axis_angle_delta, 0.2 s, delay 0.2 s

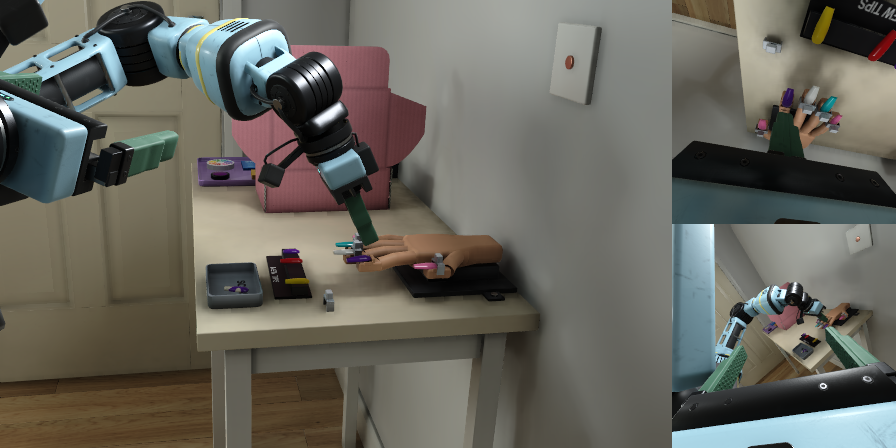R 387 -96 297, 37 93 -7, 88 -37 -29, 110. L 656 230 87, 42 3 -91, -8 100 -1, 0. Camera 506 -648 399, 12 94 -32, 99 -11 4

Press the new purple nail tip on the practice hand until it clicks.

right position: 0.0 0.0 0.0
left position: 0.0 0.0 -0.6; rotation: 0.76 -0.43 0.49 0.1
